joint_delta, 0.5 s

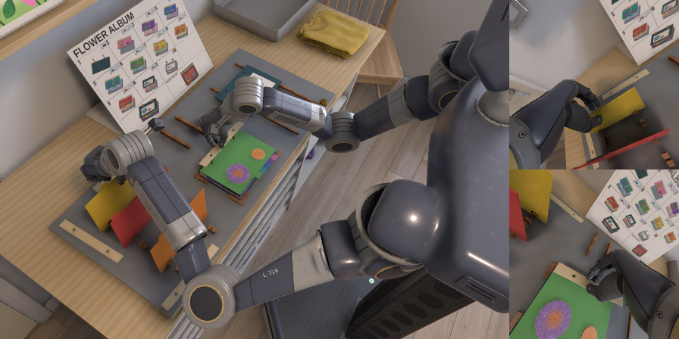R joints -16 41 -20 78 -4 -94 36, 546 10 93, -15 1 -99, 99 -5 -15, 6, tips 14 34 124, 24 53 125, 6 56 126, -10 41 58, -22 41 53. L joints 40 65 -60 70 44 -71 19, 656 272 151, 0 0 -100, -100 0 0, 16, tips 15 -32 125, 23 -63 126, 6 -62 125, -10 -40 66, -21 -39 59. Torso joints 600. Base. Camera 161 547 941, 24 -51 -83, -85 -53 7

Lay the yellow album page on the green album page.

R501494499500499505501494t502507498i500498499m500496498r500499501l501500501 L502490497501493508500487t500493499i500508499m500506500r500500500l500500500 B500500500
